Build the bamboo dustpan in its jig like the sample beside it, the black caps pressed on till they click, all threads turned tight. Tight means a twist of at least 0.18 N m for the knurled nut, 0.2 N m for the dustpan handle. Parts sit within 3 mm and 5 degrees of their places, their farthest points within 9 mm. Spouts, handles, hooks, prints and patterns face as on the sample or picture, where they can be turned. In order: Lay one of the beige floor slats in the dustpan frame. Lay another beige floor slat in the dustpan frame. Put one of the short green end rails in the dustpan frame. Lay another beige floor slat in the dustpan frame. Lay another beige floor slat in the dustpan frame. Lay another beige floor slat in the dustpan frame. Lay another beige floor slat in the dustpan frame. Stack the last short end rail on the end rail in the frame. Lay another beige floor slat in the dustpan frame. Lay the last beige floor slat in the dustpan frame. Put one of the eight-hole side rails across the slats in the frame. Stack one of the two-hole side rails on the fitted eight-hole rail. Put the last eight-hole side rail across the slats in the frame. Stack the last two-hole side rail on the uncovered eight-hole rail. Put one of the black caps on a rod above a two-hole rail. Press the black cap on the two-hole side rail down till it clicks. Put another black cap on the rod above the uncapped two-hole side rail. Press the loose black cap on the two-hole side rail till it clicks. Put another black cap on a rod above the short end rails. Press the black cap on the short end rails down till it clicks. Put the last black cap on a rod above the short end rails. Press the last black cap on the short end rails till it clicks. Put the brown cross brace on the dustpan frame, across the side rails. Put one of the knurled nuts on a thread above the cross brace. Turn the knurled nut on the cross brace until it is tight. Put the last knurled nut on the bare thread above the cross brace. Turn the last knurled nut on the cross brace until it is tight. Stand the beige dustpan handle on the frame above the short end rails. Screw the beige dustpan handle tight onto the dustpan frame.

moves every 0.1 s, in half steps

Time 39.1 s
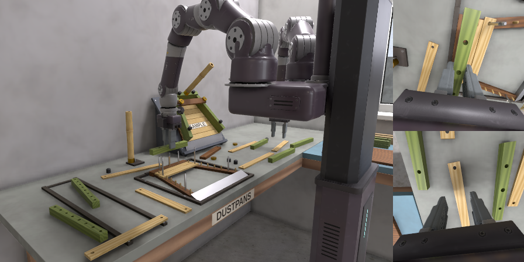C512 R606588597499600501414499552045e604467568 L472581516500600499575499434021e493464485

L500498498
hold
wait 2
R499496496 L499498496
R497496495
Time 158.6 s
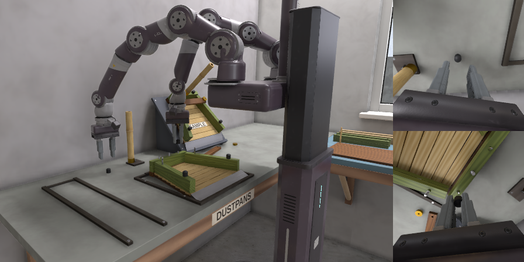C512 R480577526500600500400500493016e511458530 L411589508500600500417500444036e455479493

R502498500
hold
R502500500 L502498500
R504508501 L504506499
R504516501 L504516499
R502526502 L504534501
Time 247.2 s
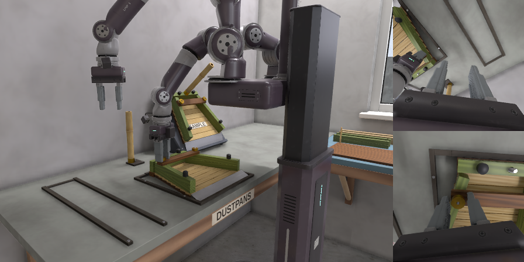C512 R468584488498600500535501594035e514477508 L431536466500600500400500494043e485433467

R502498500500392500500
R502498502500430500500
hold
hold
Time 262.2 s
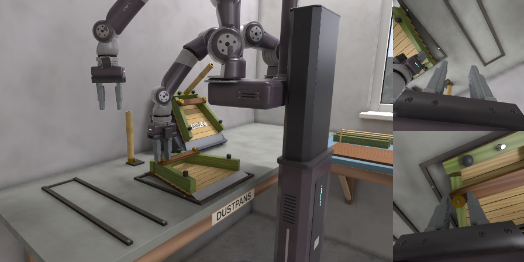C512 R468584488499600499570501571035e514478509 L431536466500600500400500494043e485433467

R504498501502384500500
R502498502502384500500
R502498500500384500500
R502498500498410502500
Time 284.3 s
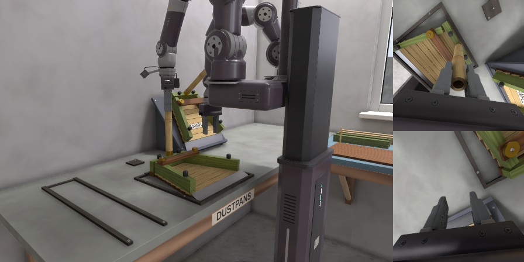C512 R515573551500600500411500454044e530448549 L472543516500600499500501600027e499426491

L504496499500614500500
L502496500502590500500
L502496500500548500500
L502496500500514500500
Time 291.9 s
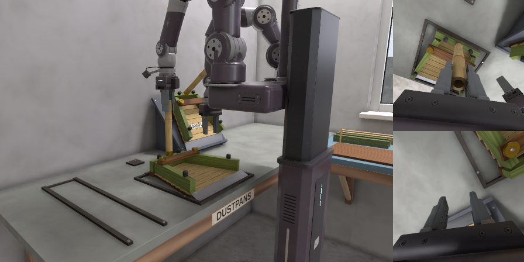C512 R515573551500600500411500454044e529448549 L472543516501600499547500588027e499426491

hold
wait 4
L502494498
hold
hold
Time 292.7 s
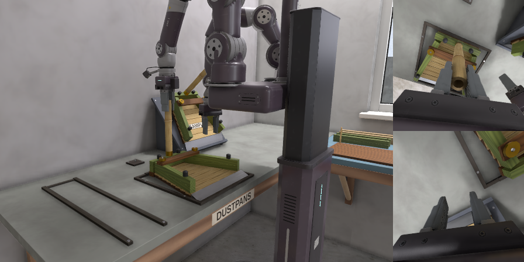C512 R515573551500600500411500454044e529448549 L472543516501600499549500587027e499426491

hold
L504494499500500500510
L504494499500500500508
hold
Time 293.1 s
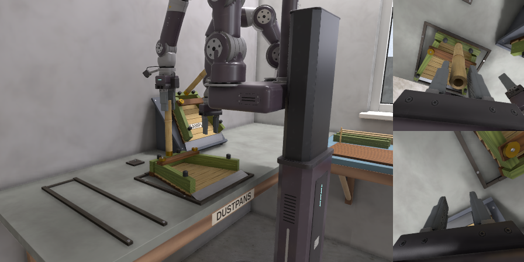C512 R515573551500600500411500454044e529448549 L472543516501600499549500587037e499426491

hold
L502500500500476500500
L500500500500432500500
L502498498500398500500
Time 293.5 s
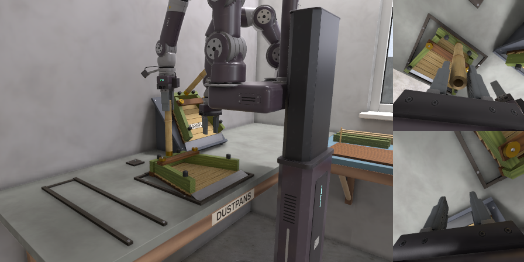C512 R515573551500600500411500454044e529448549 L472543516501600499520500598035e499426491

L502498498498386500500
L502498500498384502500
L502498500498384502500
L504498499500386500500
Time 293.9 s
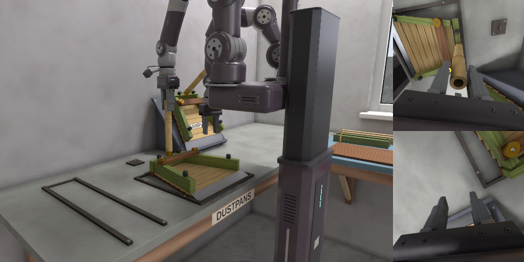C512 R515573551500600500411500454044e529448549 L472543516500600499441501581035e499426491

L504498499500386500500
L502498500498384500500
L502498500498384500500
L502498500498386500500
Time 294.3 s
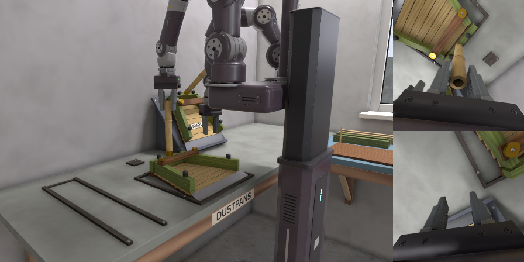C512 R515573551500600500411500454044e529448549 L472543516501600499401501512035e499426491

L504498499500386500500
L504498499500384500500
L502498498498384500500
L502498498498386500500
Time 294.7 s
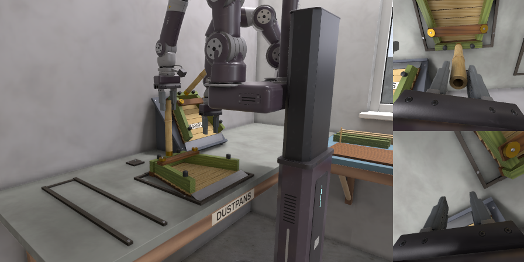C512 R515573551500600500411500454044e529448549 L472543516501600499424500435035e498426491

L502500500498386500500
L504500499500384502500
L504498499500384502500
L504498499500386500500
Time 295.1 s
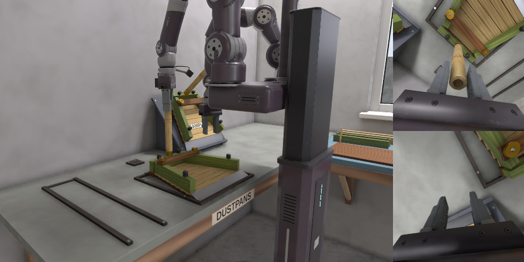C512 R515573551500600500411500454044e529448549 L472543516501600499496499400035e498426491

L502498500498386500500
L502498500498384500500
L502498500500384500500
L502498500500384500500
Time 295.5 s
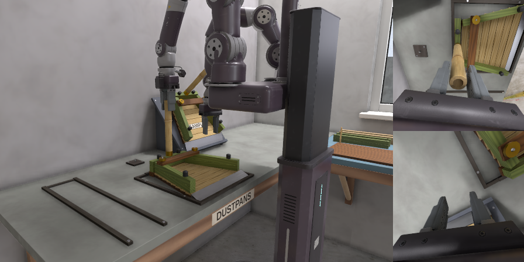C512 R515573551500600500411500454044e529448549 L472543516502600499571498429035e498426491

L502498500498386502500
L502498500498386502500
L502498500500386502500
L502498500500384500500
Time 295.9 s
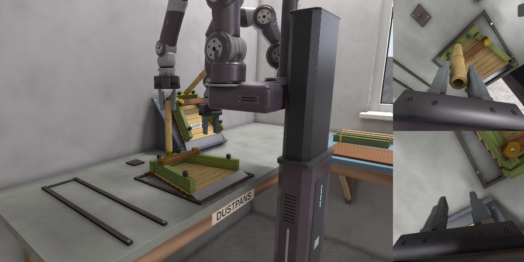C512 R515573551500600500411500454044e529448549 L472543516501600500600499504035e498426491

L502498500498384500500
L502498500498410500500
L504498499500454500500
hold
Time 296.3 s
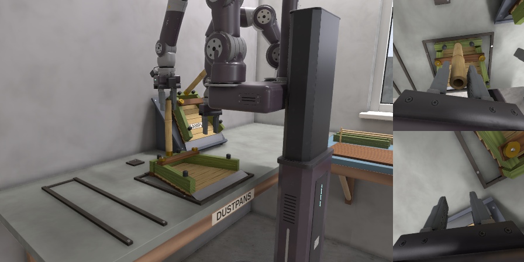C512 R515573551500600500411500454044e529448549 L472543516501600500585499553035e498426491

hold
L502498498500502502485
hold
L502498500500500500500
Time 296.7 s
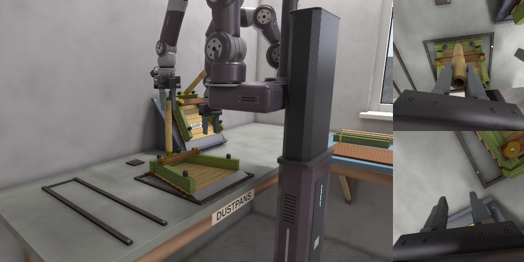C512 R515573551500600500411500454044e529448549 L472543516501600500585500552027e498425491

hold
L502498500500524500500
L502498500500568500504
L502498500500602500500
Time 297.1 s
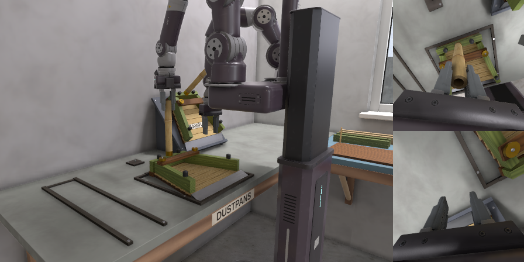C512 R515573551500600500411500454044e529448549 L472543516501600499597500524027e498426491

L502498500502614498500
L504498499502616498500
L504498499502614498500
L504498499502614498500
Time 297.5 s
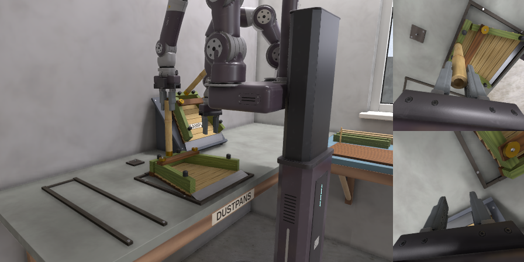C512 R515573551500600500411500454044e529448549 L472543516501600499584499445027e498426491

L504498499500614498500
L504498499500616498500
L504498499500616498500
L504498499500616498500
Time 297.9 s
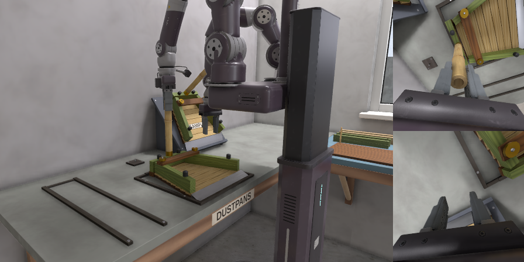C512 R515573551500600500411500454044e529448549 L472543516501600499516499401027e498426491

L504498499500614498500
L504498497500614500500
L504498497500616500500
L504498497500616500500
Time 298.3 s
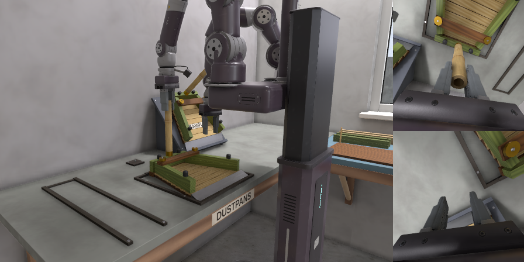C512 R515573551500600500411500454044e529448549 L472543516501600499438499421027e498426492

L504498499500616500500
L504498499502616498500
L504498497502616498500
L504498497502614500500
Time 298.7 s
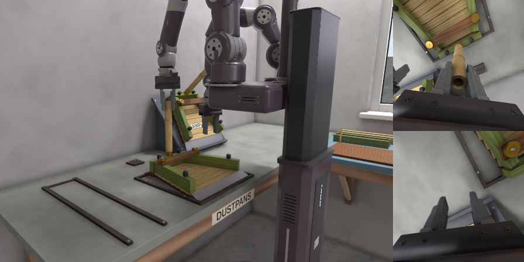C512 R515573551500600500411500454044e529448549 L472543516500600499400500492027e498426492

L502498500502614500500
R502498498 L502498500500614500500
L502498500500616500500
L502498500502616498500
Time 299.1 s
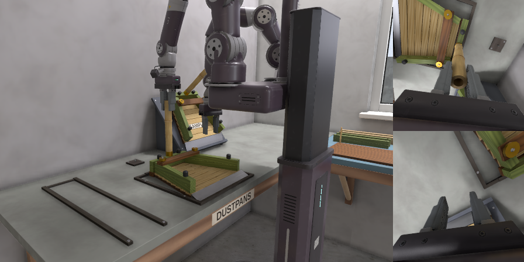C512 R515573551500600500411500454044e529448549 L472543516500600499426501568027e498425492

L502498500502616498500
L502498500500616500500
L502498500500614500500
L502496500502614500500
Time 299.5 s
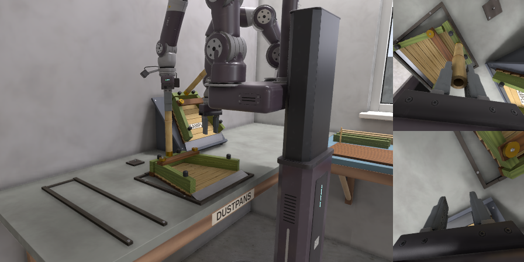C512 R515573551500600500411500454044e529448549 L472543516500600499499501600027e498425492

L502496500502616500500
L502496500502592500500
L502496500500546500500
L502496500500512500500
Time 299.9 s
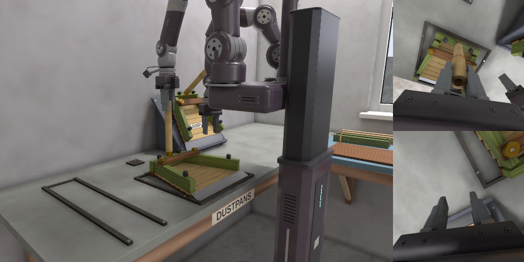C512 R515573551500600500411500454044e529448549 L472543516501600499549500587027e498425492

hold
hold
L502496500500500500510
L502496500500500500508
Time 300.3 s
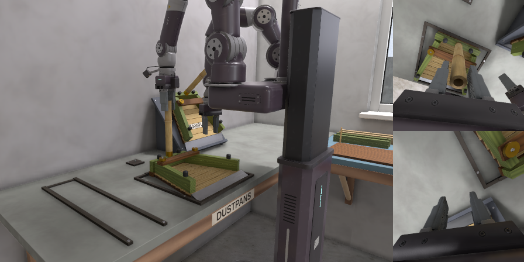C512 R515573551500600500411500454044e529448549 L472543516501600499549500587037e498425492

L502498500
hold
L504500499500476500500
L504498499500432500500
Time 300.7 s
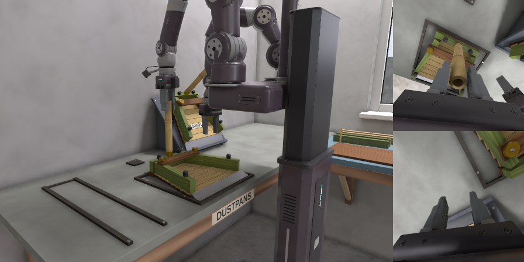C512 R515573551500600500411500454044e529448549 L472543516501600499538500592035e498425492

L502498500500398500500
L502498498500386500500
L502498498498384500500
L502498500498384500500
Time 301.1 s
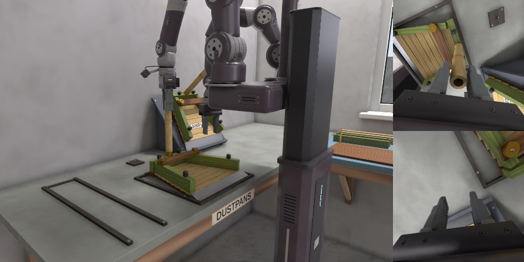C512 R515573551500600500411500454044e529448549 L472543516501600499459501591035e498425492

L502498500498386500500
L504500499498386500500
L504500499498386500500
L502498500500384502500
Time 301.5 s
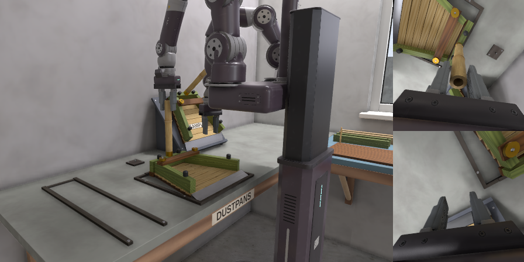C512 R515573551500600500411500454044e529448549 L472543516501600499406501533035e498425492

L502498500500384502500
L504498497500384500500
L504498499498386500500
L502498500498386500500
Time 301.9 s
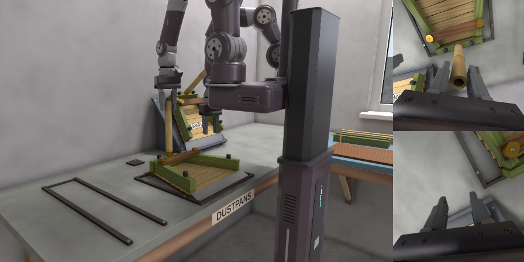C512 R515573551500600500411500454044e529448549 L472543516500600499412500453035e498425492

L502498500500386500500
L502498500500384500500
L502498500500384500500
L502498500500386500500
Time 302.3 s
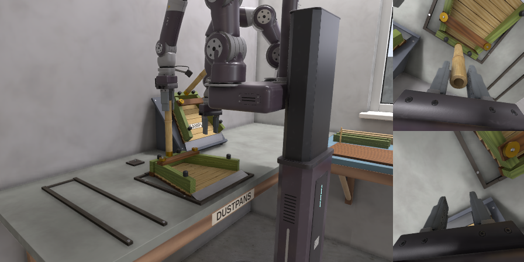C512 R515573551500600500411500454044e529448549 L472543516501600499475499403035e498425492

L502498500498386500500
L502498500498384500500
L502498500498384502500
L504498499500386502500
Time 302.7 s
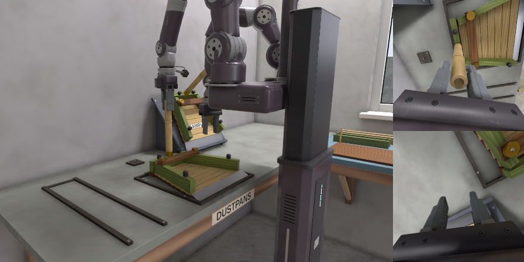C512 R515573551500600500411500454044e529448549 L472543516501600499554498416035e497425492

L504498499500386502500
L502498500500384500500
L502498500500384500500
L502498500498386500500
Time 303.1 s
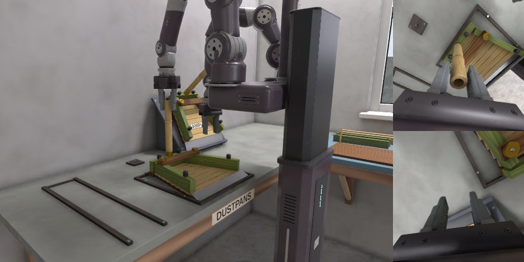C512 R515573551500600500411500454044e529448549 L472543516501600499599499483035e497425492

L502498500498386500500
L502498500498386502500
L502498498500410502500
L504498497500452500500
